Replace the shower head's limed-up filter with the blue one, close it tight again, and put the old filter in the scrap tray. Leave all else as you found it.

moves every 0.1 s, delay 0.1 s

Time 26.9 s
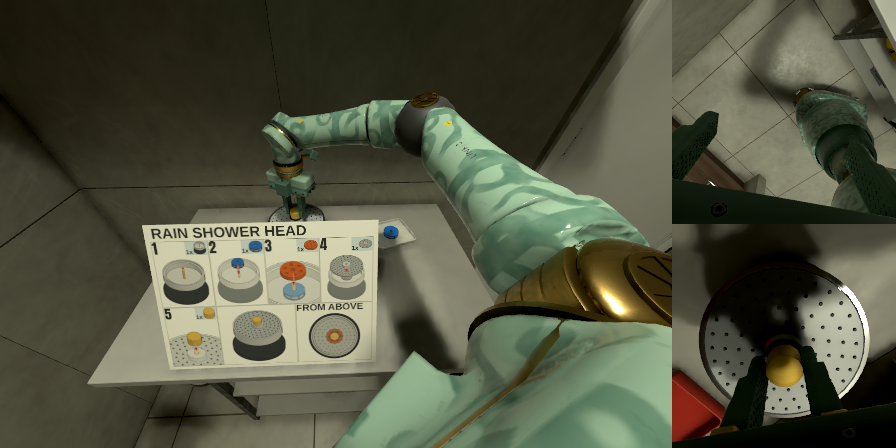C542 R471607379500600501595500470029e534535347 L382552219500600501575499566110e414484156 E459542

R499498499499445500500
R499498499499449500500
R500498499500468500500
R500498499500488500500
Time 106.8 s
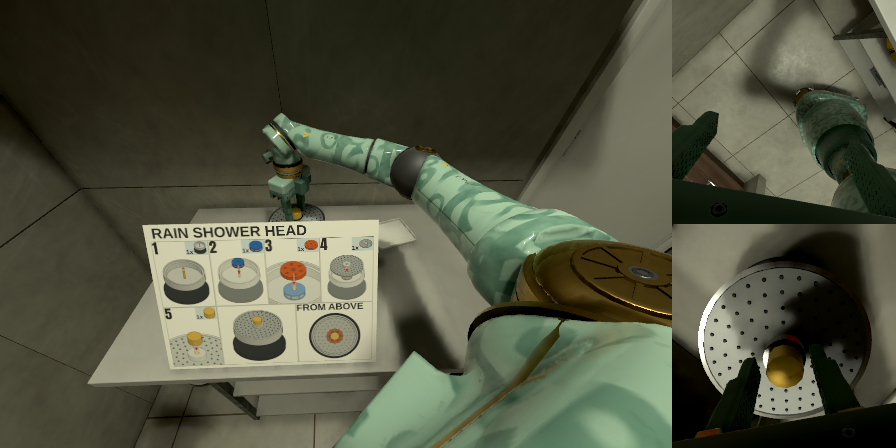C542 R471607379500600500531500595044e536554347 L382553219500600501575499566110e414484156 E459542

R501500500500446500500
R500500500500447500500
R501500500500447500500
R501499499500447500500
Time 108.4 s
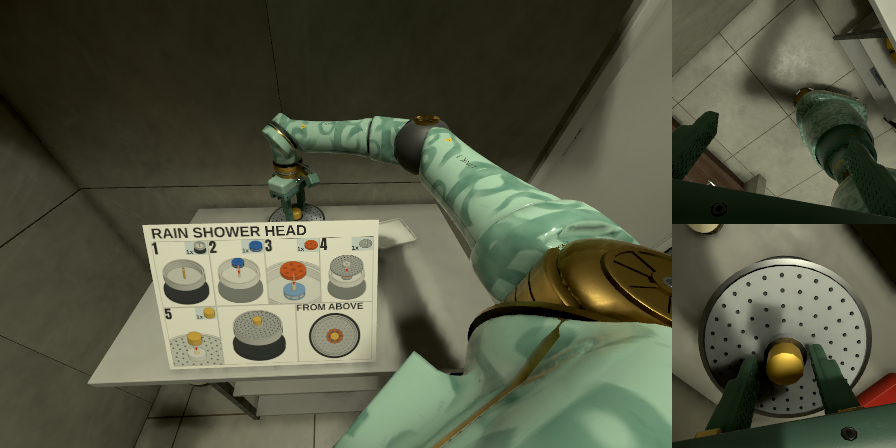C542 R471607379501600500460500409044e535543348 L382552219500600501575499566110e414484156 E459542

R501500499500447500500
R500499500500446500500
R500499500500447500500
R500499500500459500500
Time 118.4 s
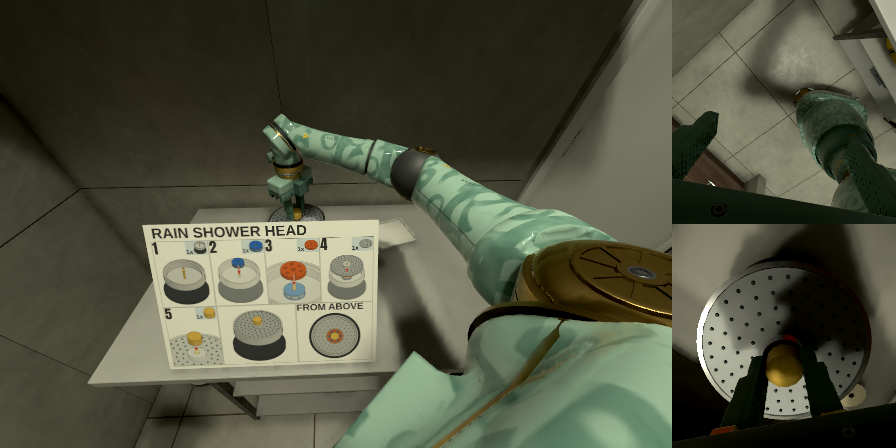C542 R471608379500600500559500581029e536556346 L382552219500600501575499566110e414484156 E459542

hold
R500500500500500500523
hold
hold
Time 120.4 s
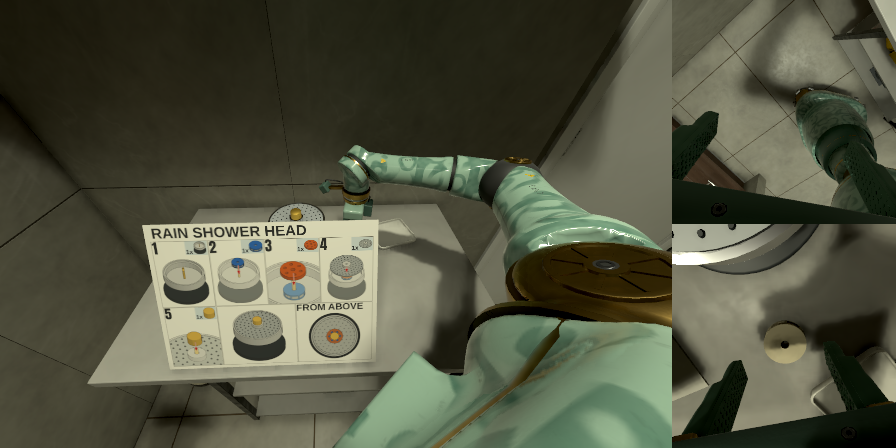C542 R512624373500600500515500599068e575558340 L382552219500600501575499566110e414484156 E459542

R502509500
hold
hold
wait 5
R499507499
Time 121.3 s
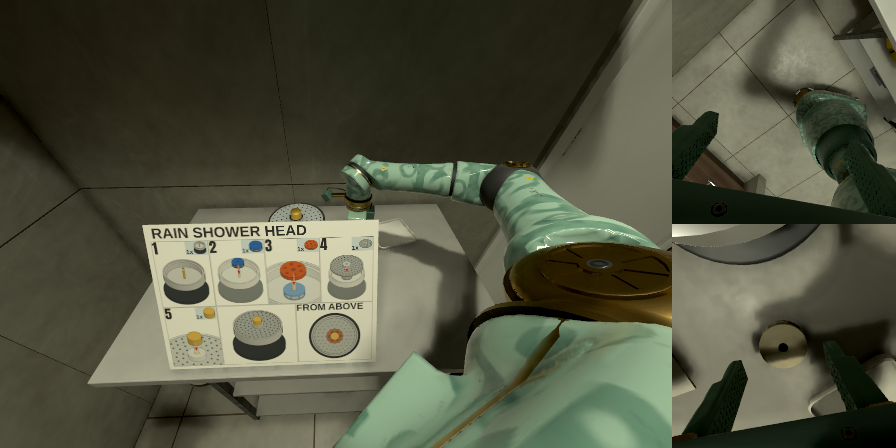C542 R513628373500600500512500599068e576559340 L382552219500600501575499566110e414484156 E459542

R499515499500500499500
R500519499
R500518500
R500513500
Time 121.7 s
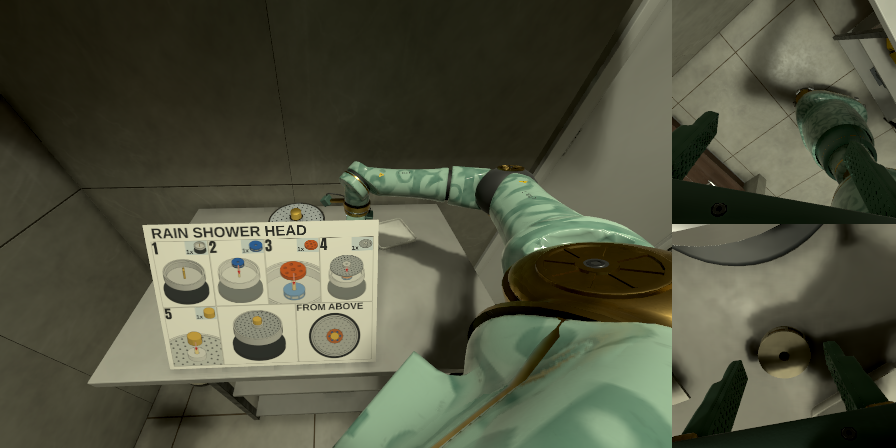C542 R512633373501600500512500599068e574561340 L382552219500600501575499566110e414484156 E459542

R500508499
hold
R501501500
hold
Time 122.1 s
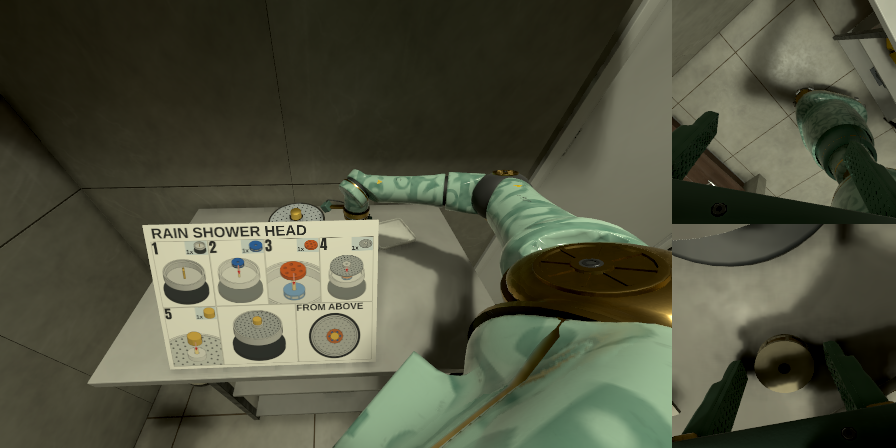C542 R512637373501600500512500599068e574563340 L382552219500600501575499566110e414484156 E459542

R500500500500500500464
hold
hold
hold
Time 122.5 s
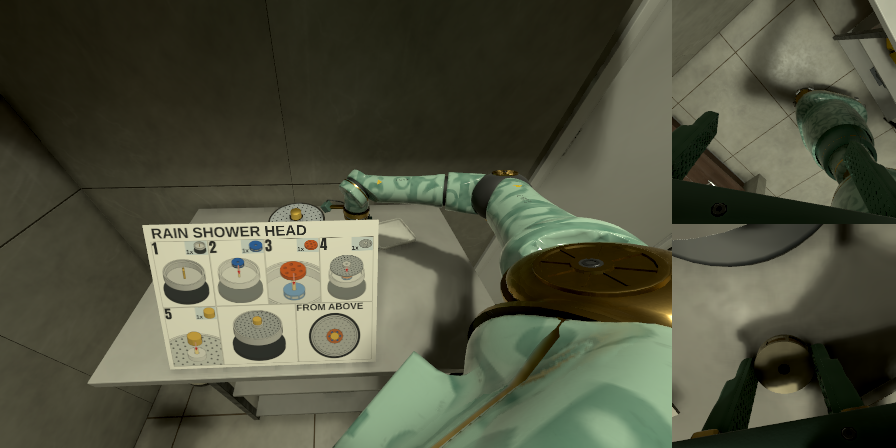C542 R512637373501600500512500599044e574563340 L382552219500600501575499566110e414484156 E459542

R501496499
R501491499
R502481500
R504471501
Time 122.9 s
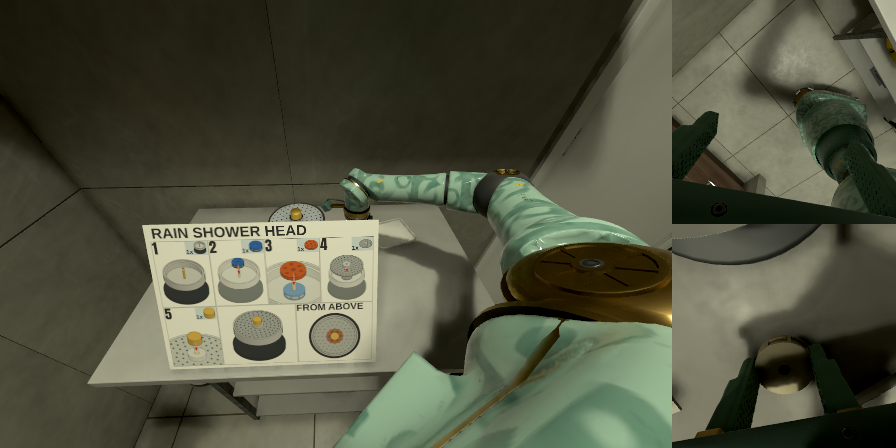C542 R513635373501600500512500599043e575561340 L382552219500600501575499566110e414484156 E459542

R512463502
R521459504
R529460506
R535463507
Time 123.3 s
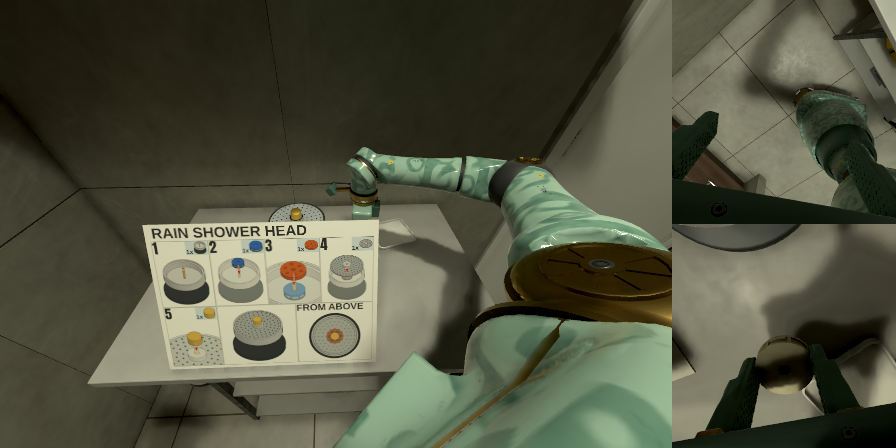C542 R517621374500600500512500599043e580556339 L382553219500600501575499566110e414484156 E459542

R538466507499500500500
R541469508
R543473509
R543476509500500500500
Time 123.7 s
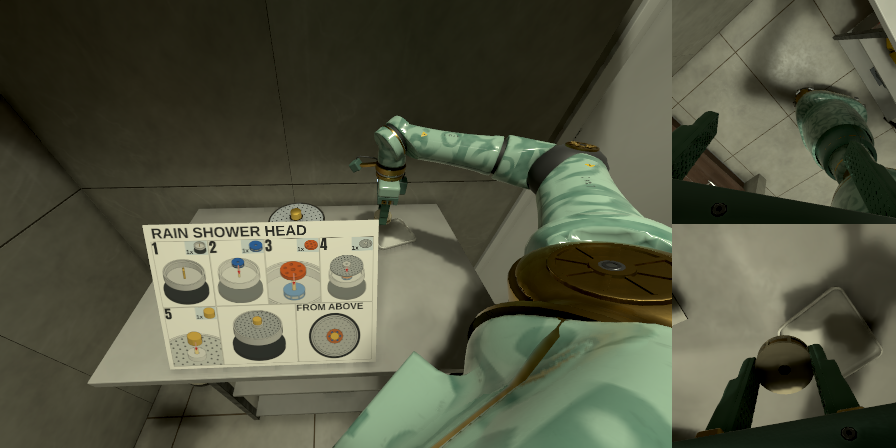C542 R535605378500600500511500599043e593546332 L382552219500600501575499566110e414484156 E459542

R539480508
R531485507
R519491504
R509496502
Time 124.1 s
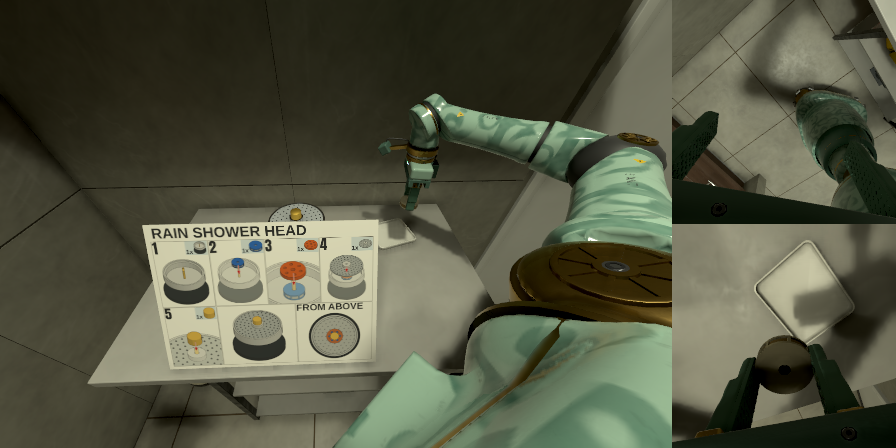C542 R549598381500600500511500599043e598542328 L382552219500600501575499566110e414484156 E459542

hold
hold
hold
B501501503
B505503512
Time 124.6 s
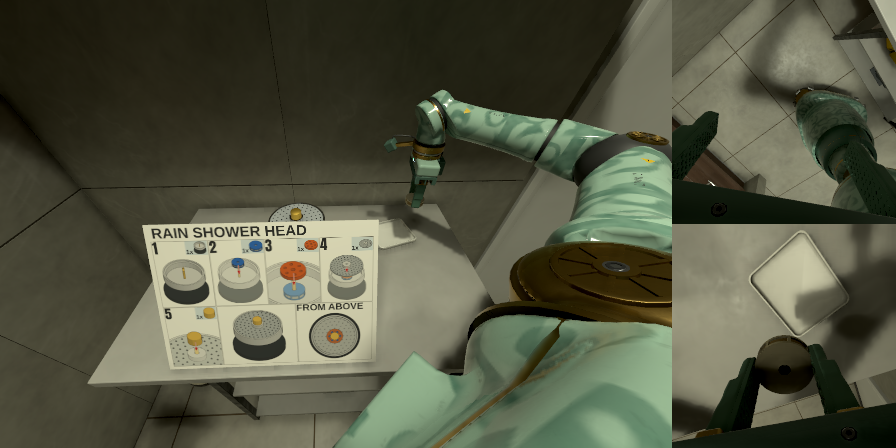C542 R552597382500600500511500599043e598542327 L382552219500600501575499566110e414484156 E459542

B509506525
B514509538
B518512549
B522515560
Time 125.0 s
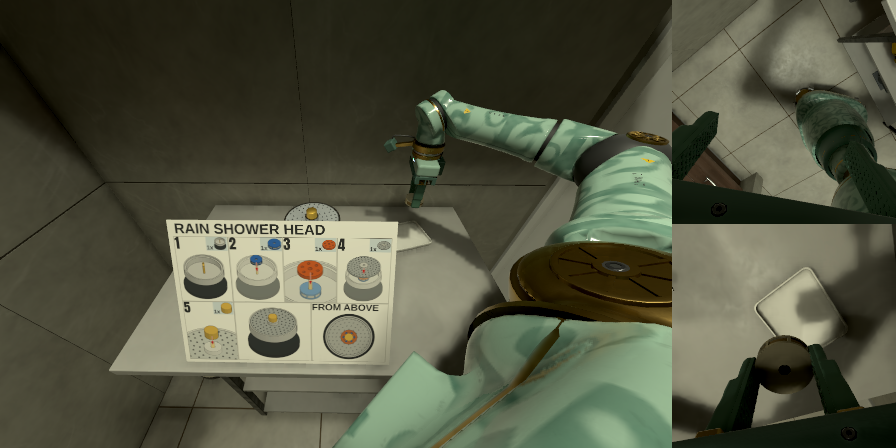C542 R551597382500600500511500599043e599542327 L382552219500600501575500566110e414484156 E459542

B524517567
B526519573
B528520576
B529520578
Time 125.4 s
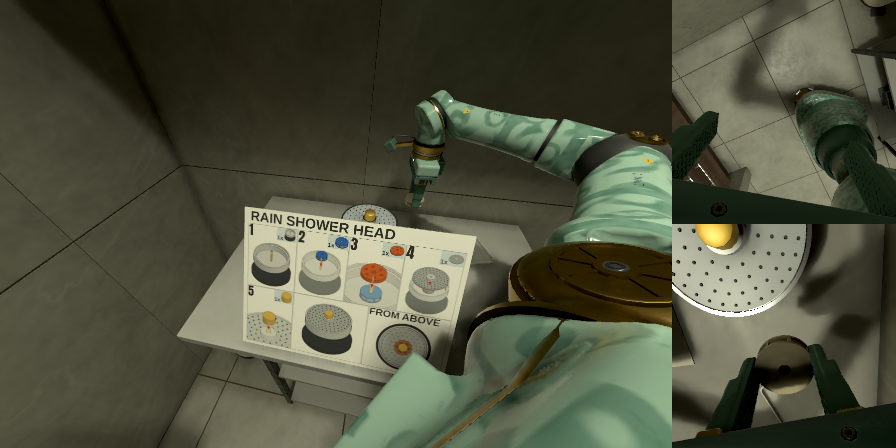C542 R551597382500600500511500599043e594542330 L382552219500600501575499566110e414484154 E459542

B527519576
B525518571
B524517565
B521514556
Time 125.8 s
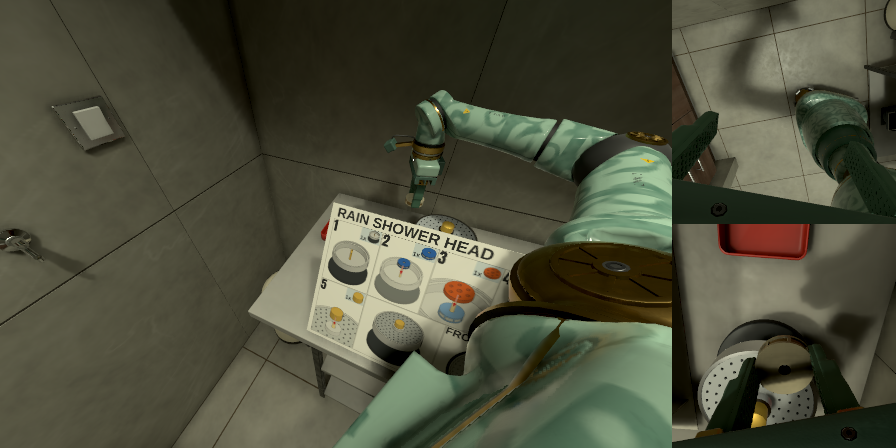C542 R551597381501600500511500599043e599542327 L382552219500600501575499566110e414484156 E459542

B517511545
B512508533
B508505520
hold
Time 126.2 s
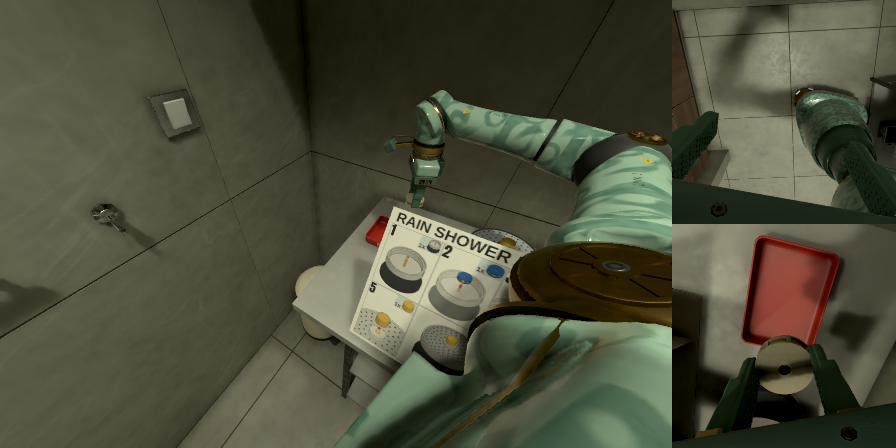C542 R552597381501600500511500599043e599542327 L382553219501600501575499566110e415484156 E459542

hold
R501500500500500501500
hold
hold
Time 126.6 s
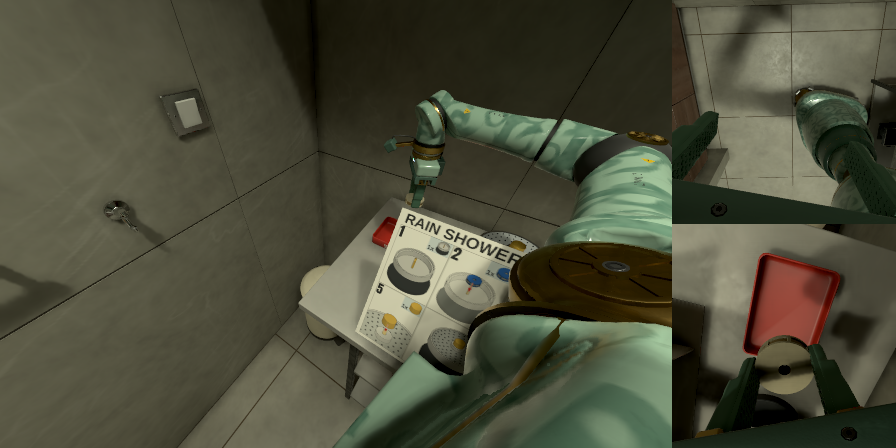C542 R551597381500600500511500599043e599542327 L382552219500600501575499566110e414484156 E459542

hold
hold
R501511500
R501524500
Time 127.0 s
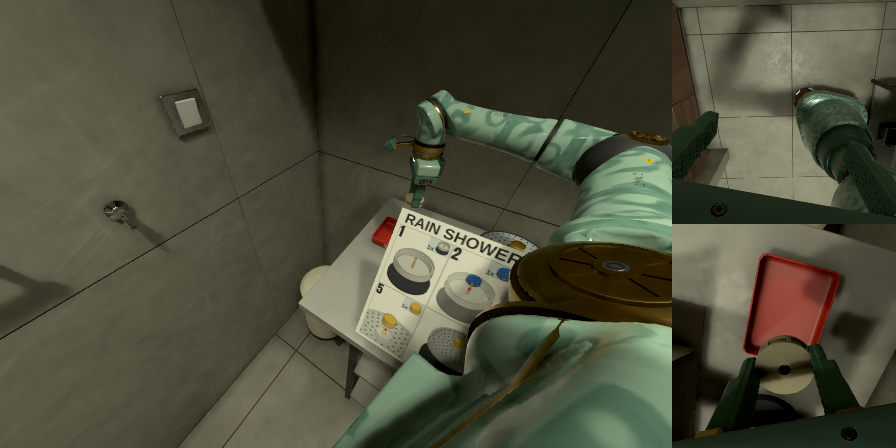C542 R551597382500600500511500599043e599542327 L382552219500600501575499566110e414484156 E459542

R500538501
R500545501
R501549501
R501547500
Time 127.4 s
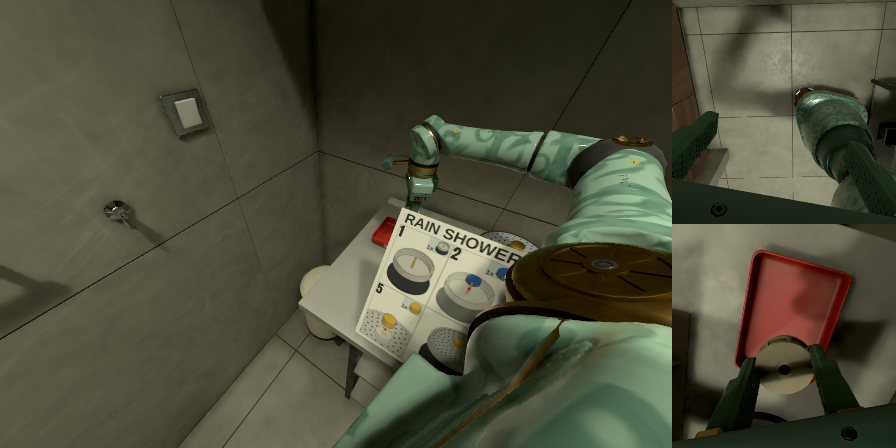C542 R552612382500600499511501599043e598544328 L382552219500600501575499566110e414484156 E459542

R500539500
R500531500
R500526500
R500525500
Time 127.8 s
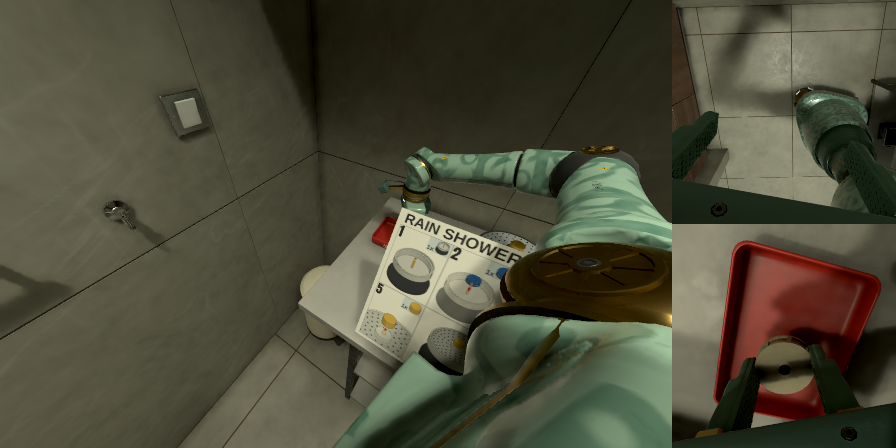C542 R552630382500600499511501599043e594549330 L382552219500600501575499566110e414484156 E459542

R500519500
R501510500
R501504499
R500505499500500500500
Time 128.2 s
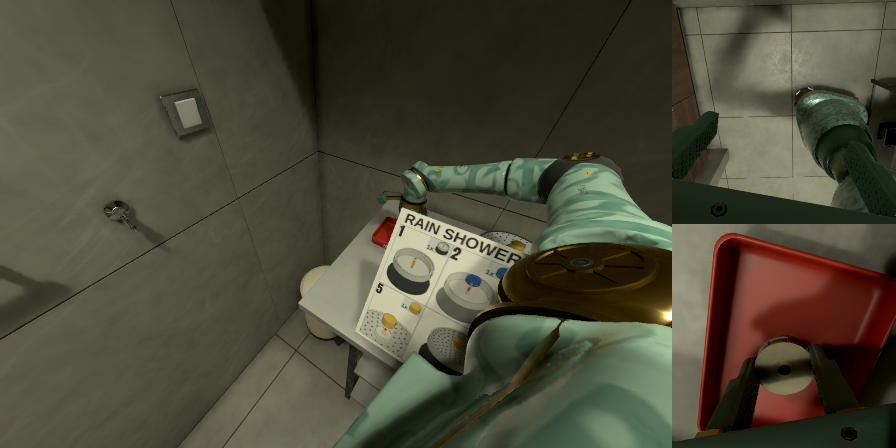C542 R552636382500600500511500599043e593551331 L382553219500600501575499566110e414484156 E459542

hold
hold
R500502499
R501500499500500500525
hold
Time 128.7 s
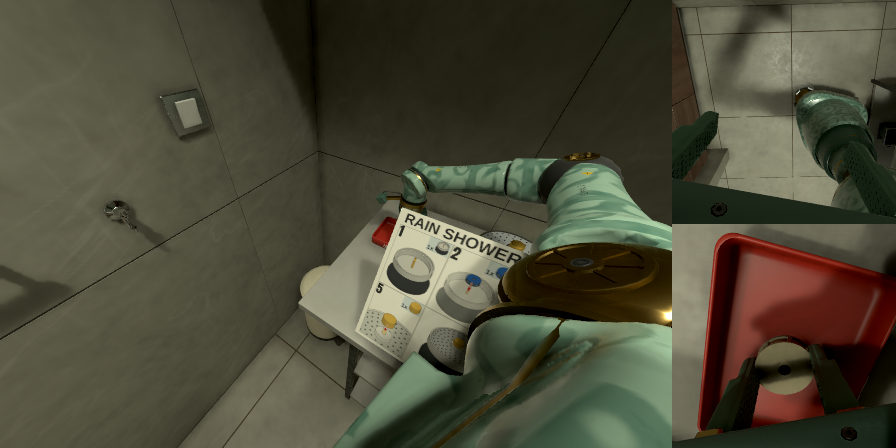C542 R552636382500600500511500599043e593551331 L382553219500600501575499566110e414484156 E459542

hold
hold
R499498500
R500493500
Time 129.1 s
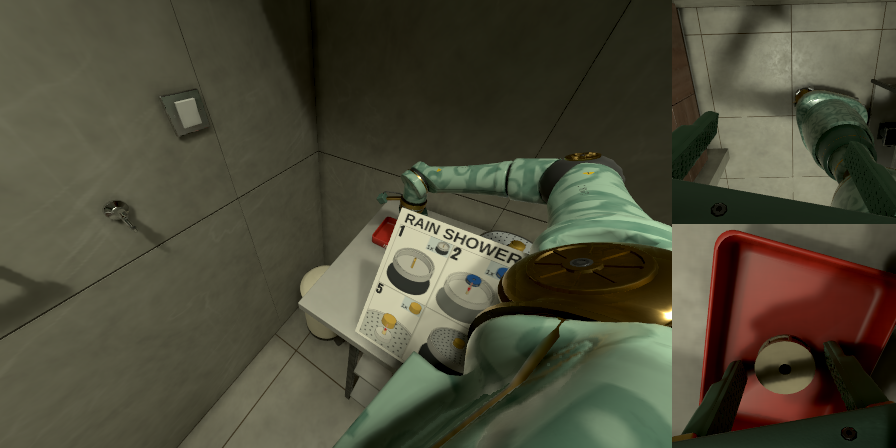C542 R552636382500600500511500599068e594551331 L382552219500600501575499566110e414484156 E459542

R500488500
R500482500
R500478499
R502473498
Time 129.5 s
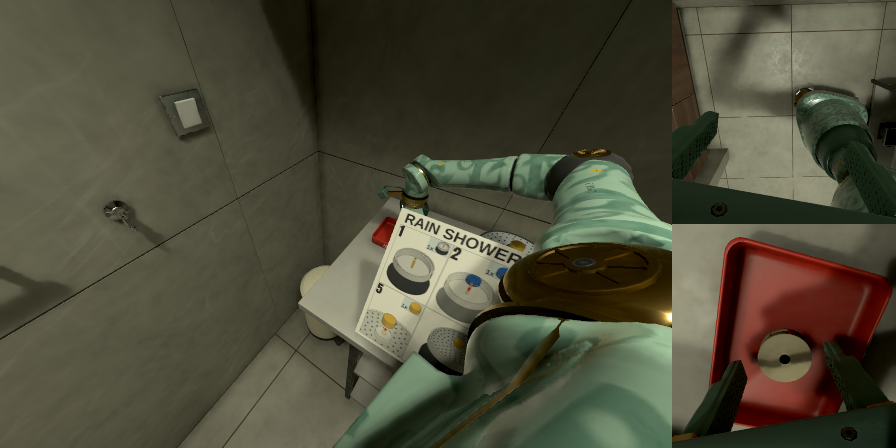C542 R552630382500600500512500599068e595549330 L382552219500600501575499566110e414484156 E459542

R503468496
R506463493
R508461491
R509468490
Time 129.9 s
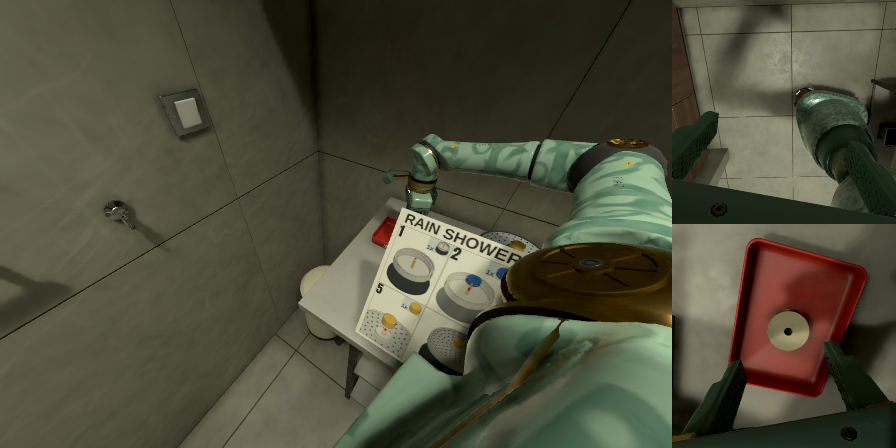C542 R553616380500600501512499599068e599544327 L382552219500600501575499566110e414484156 E459542

R507477491
R504489494
R502496498
hold
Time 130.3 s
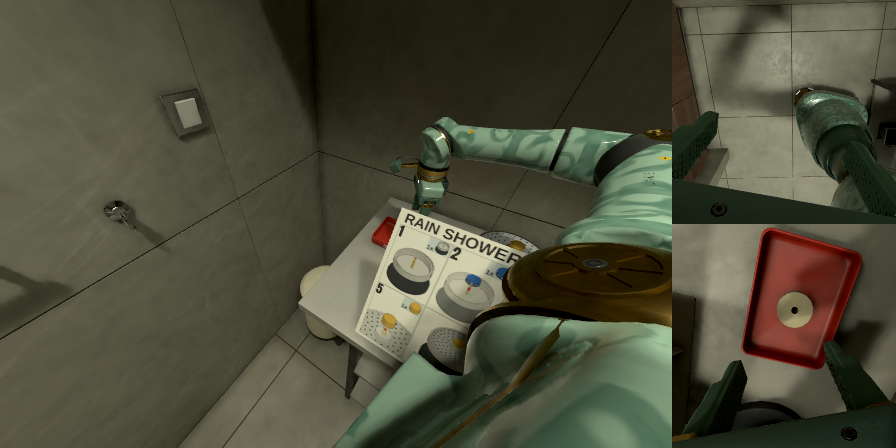C542 R556608377500600500511500599068e602540323 L382552219500600501575499566110e414484156 E459542

hold
hold
hold
hold
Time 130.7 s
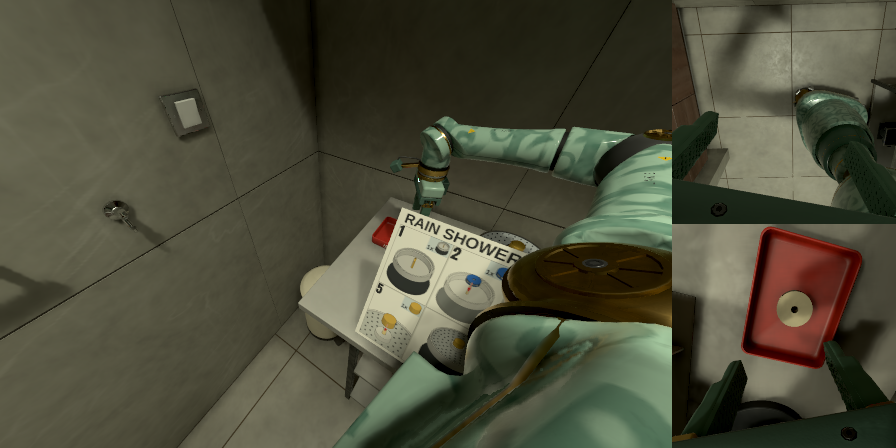C542 R556608377500600500511500599068e603540323 L382552219500600501575499566110e414484156 E459542

hold
hold
hold
hold
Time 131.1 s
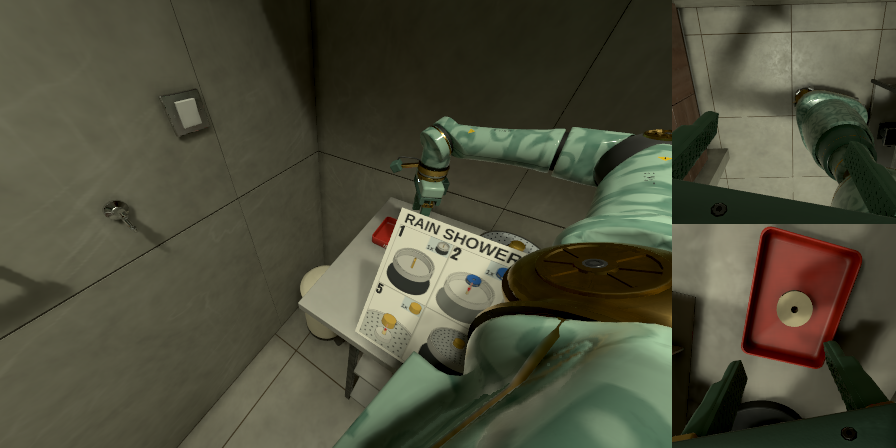C542 R556608377500600500511500599068e603540323 L382552219500600501575499566110e414484156 E459542

done
